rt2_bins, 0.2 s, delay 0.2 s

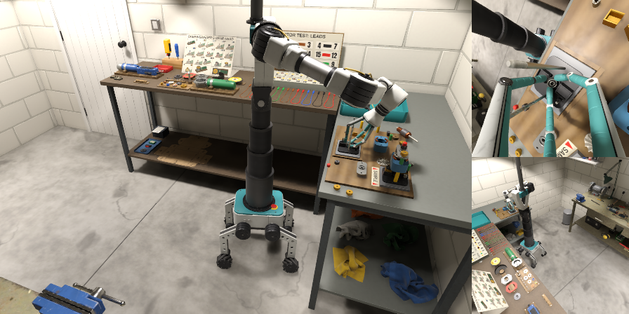R 426 -123 892, -48 13 -87, 84 -23 -50, 21, tips 0 -16 198, 15 8 199, -16 8 199. Base. Camera 22 -1445 1658, -9 83 -54, 100 9 -2

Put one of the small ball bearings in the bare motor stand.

0 129 128 132 130 137 128 206 128 128 128 128 128 128 128 128 128 128 128 128
